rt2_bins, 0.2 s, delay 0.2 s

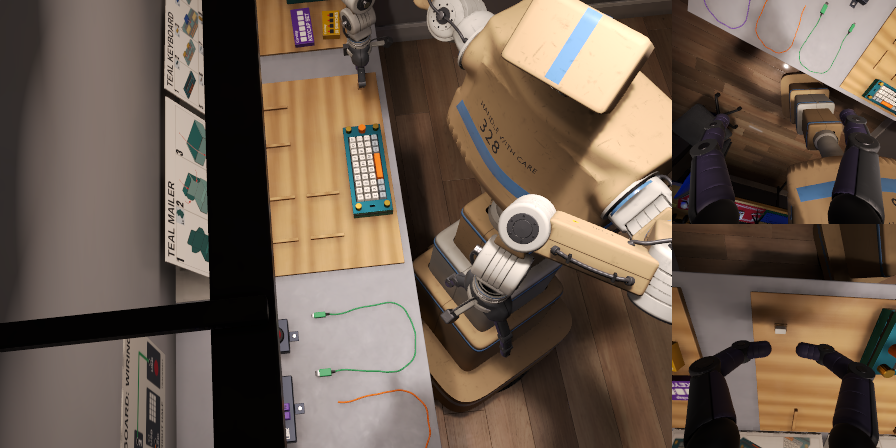R 61 -567 64, -1 0 -100, 46 89 0, 25, tips 0 -21 130, 0 20 131. L 352 207 472, 0 0 -100, 0 -100 0, 126, tips 0 75 146, 0 -74 147. Base. Camera 721 395 1633, -21 -37 -91, -83 56 -3

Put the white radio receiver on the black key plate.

0 128 128 127 128 128 129 204 128 128 128 128 128 128 128 128 128 128 128 128 0 128 128 128 128 128 128 128 128 128
